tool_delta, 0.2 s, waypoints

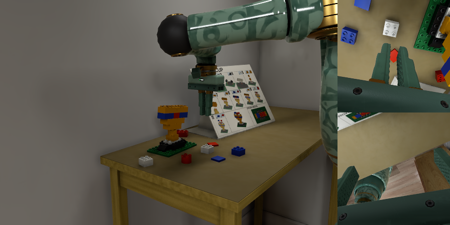R 535 -54 1380, 0 100 0, 81 0 58, 110. L 116 196 988, -1 100 0, -76 -1 65, 12. Base. Camera 1134, 0 19 98, 100 2 0

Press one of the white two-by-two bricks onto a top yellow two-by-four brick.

R500500500 L503508480500500500500 B500500500
